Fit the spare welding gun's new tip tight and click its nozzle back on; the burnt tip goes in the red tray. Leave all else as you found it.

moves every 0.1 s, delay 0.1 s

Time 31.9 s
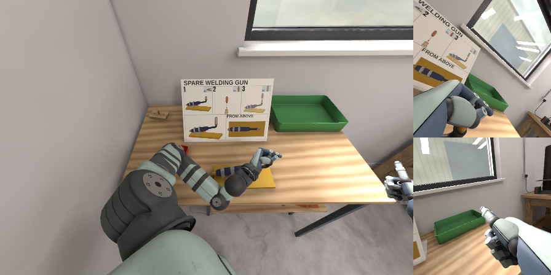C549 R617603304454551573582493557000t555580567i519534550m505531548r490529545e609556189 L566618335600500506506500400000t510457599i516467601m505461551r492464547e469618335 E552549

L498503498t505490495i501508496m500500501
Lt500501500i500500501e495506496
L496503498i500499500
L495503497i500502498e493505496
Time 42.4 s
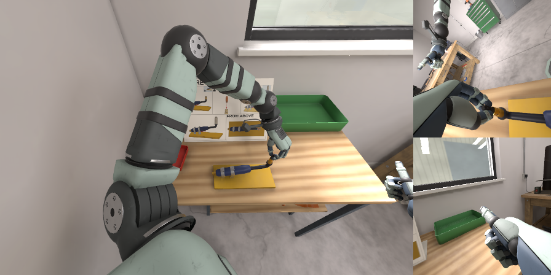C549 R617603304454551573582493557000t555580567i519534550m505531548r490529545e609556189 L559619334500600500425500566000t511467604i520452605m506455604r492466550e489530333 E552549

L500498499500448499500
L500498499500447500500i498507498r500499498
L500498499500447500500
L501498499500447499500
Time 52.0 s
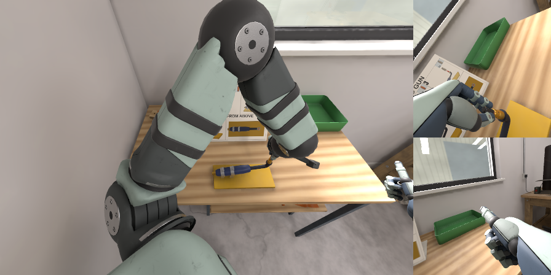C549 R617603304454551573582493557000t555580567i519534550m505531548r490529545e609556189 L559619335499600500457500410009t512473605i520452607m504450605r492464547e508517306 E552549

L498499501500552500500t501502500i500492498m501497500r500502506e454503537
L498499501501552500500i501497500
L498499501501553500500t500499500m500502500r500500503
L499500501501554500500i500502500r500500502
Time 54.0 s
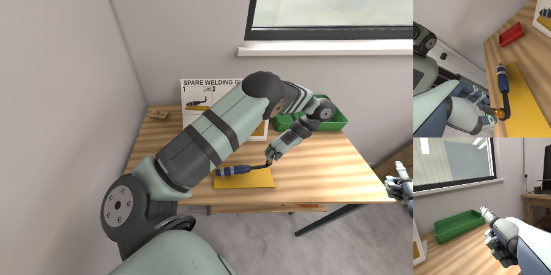C549 R617603304454551573582493557000t555580567i519534550m505531548r490529545e609556189 L559618334500600500589500545019t512476605i520445605m505445605r492466555e524543317 E552549

hold
hold
L498500500
hold
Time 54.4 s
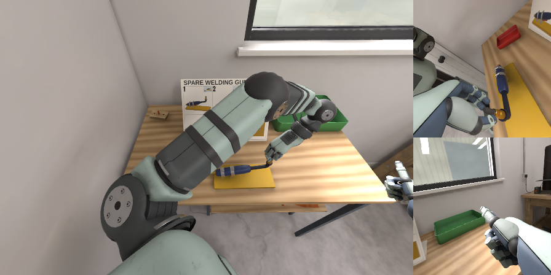C549 R617603304454551573582493557000t555580567i519534550m505531548r490529545e609556189 L559618334500600500590500544019t512476605i520445605m505445605r492466555e526543315 E552549

L498500500
L497500500
hold
hold
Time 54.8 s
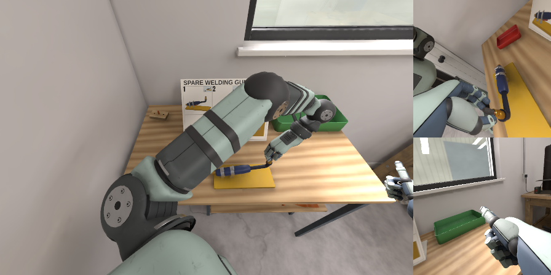C549 R617603304454551573582493557000t555580567i519534550m505531548r490529545e609556189 L559618335500600500590500544019t512476605i520445605m505445605r492466555e526543315 E552549

hold
Lt500497500i500502500m501503500
L499500499500498500500t500495500i500504500m501504500
Lt500495500m500504500
L498500500500497499500t500495500i500504500m500504500
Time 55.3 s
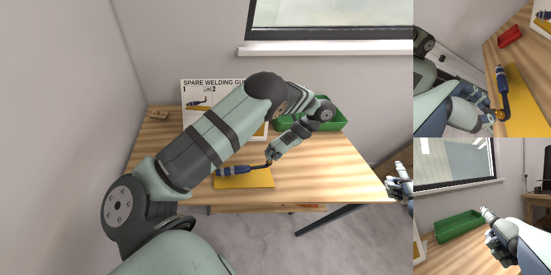C549 R617603304454551573582493557000t555580567i519534550m505531548r490529545e609556189 L559619334499600500589500545013t513473605i520448605m506448605r492466555e525543315 E552549

L498499500500496499500t500495500i500504500m500504500
L498499500500495500500t500501500i500504500m500504500
L497500500500492500500t500501499i500504500m500505500
L497500500500485500500i500504500m500505500
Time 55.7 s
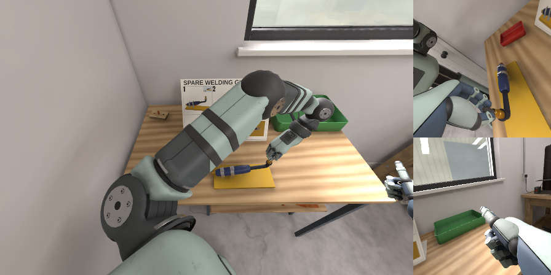C549 R617603304454551573582493557000t555580567i519534550m505531548r490529545e609556189 L559619335500600500585500553006t512472605i520453605m505453605r492466555e524543317 E552549

L498499500500470499500i500504500m500501500
L498499500500456499500i500505500m500499500
L498500501499449499500t501496499i500501499m500502498
L498500501499448499500t501492498i499502498m499505498r500500498
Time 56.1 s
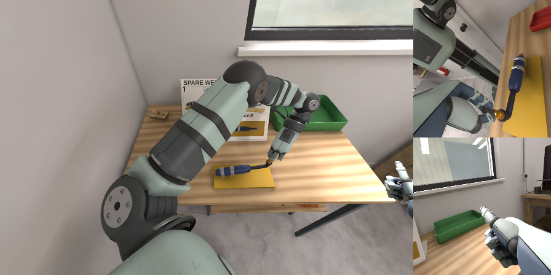C549 R617603304454551573582493557000t555580567i519534550m505531548r490529545e609556189 L559619334500600500543500590004t512472604i520457605m506453606r492466555e514540326 E552549

L498499501499448499500t501492498m499506498
L499499501499447499500t501492498i499502499m499507497r500500497
L499499501500447499500m500508496
L499499501500448499500t501493498i499503499m500509496r500500498
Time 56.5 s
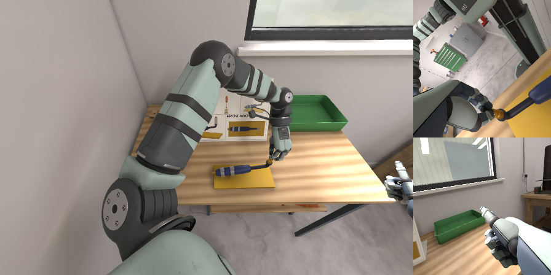C549 R617603304454551573582493557000t555580567i519534550m505531548r490529545e609556189 L559619334500600500477500597002t513469603i520456604m505453606r492466553e502536331 E552549

L499499501500448499500t500493498r500500498
L498498501500448500500m499508497r500500498
L498498501500447500500m499508496r500500498
L499499501500447499500t499494498m499510495r500500498e480487494
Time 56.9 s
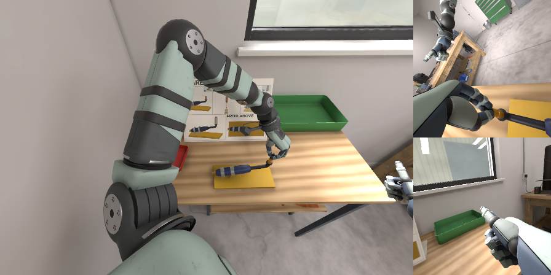C549 R617603304454551573582493557000t555580567i519534550m505531548r490529545e609556189 L559619334499600500416499555001t513468604i520456605m505453606r492466550e488528332 E552549

L499499502500447499500t499493498i499505498r500499498
L498498502500447499500
L499498501500449499500r500499499
L499498501500450500500r500499499
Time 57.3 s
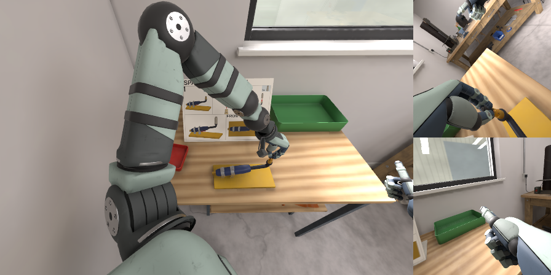C549 R617603304454551573582493557000t555580567i519534550m505531548r490529545e609556189 L559619334500600499402500481001t513468604i520456605m505453606r492465548e483521328 E552549

L499498501500450500500
L498498500500450500500
L498499500500449500500
L498499500500448499500t498493497i499503499
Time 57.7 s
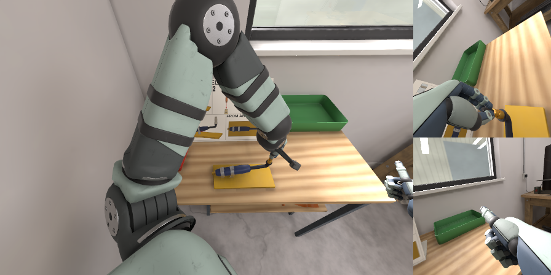C549 R617603304454551573582493557000t555580567i519534550m505531548r490529545e609556189 L559618334499600500440499420001t513469604i520456605m505454606r492464547e498515312 E552549

L497499500500447499500t498495498i499502500m500508497
L497499500499447499500t498494497m500508496
L497499500499447500500t498492498i499504499m500509496
L497499499499448500500t498491497i499505498m499509495
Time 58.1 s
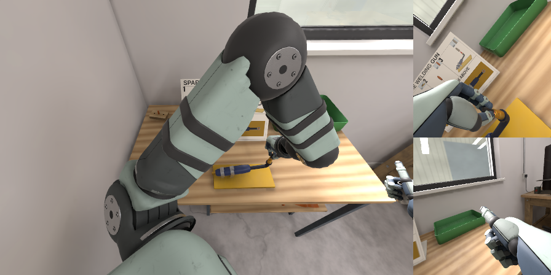C549 R617603304454551573582493557000t555580567i519534550m505531548r490529545e609556189 L559618335500600500522500402002t513470604i520456605m506454606r492464547e519521298 E552549

L497499498500464500500i499504498
L497499498500485500500
hold
hold
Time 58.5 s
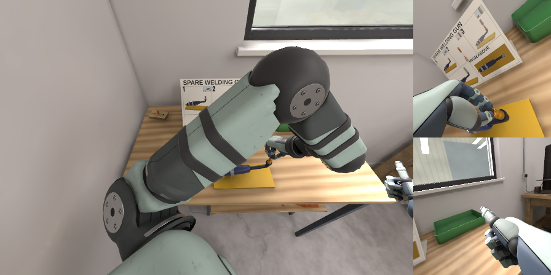C549 R616603304454551573582493557000t555580567i519534550m505531548r490529545e608556189 L558618334500600501552501415002t512469604i520456605m505454606r492464547e524526296 E552549

L498499499500500500500
hold
hold
hold
L498499499500500500500
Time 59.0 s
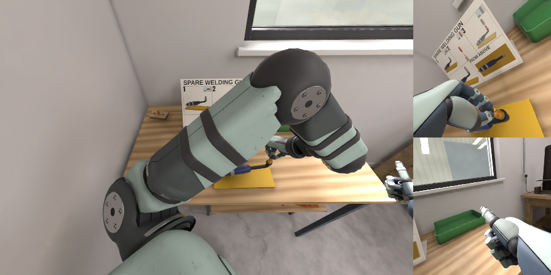C549 R617603304454551573582493557000t555580567i519534550m505531548r490529545e609556189 L559618335500600501553501415001t512469604i520456605m505454606r492464547e524526296 E552549

hold
hold
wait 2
L498499499499506500500t500495498i499502499m500505497
L497499499499514500500t500499500i500501500m500501500
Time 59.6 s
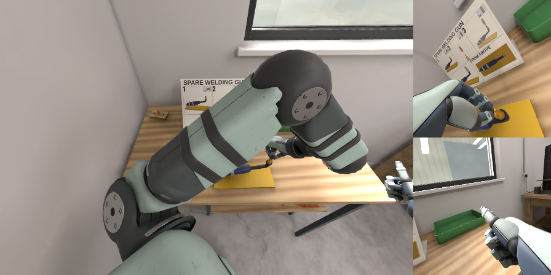C549 R617603304454551573582493557000t555580567i519534550m505531548r490529545e609556189 L559618335500600502554501416001t512469604i520456605m505454606r492464547e525527296 E552549

L497499499499530500500t500501500i500499500m500499500
L497499499499545500500
L497499500500553500500t499501500i500499500m500499500
L498499500500555500500t500502500m500499500
